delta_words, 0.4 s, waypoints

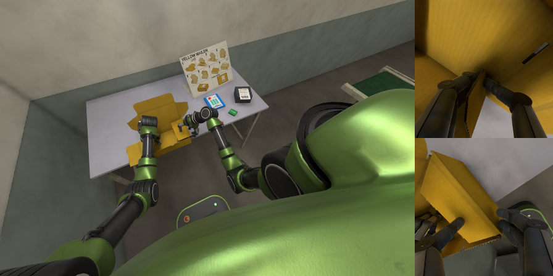R -125 741 465, -30 95 -1, 94 30 -16, 58, tips 0 -43 145, 12 30 146, -12 33 146. L -344 802 446, -2 93 37, -59 29 -76, 0, tips 0 6 141, 12 -8 145, -12 -7 145. Base. Camera 821, 0 87 50, 100 0 0

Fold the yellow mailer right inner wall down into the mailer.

R left 4 down 7 near 18 tipnear 17 cw 24 tipleft 8 open 13t500499501i500512501m500511500 L left 1 down 8 away 1 tipaway 0t500478487i500521489m500520489 B500500500
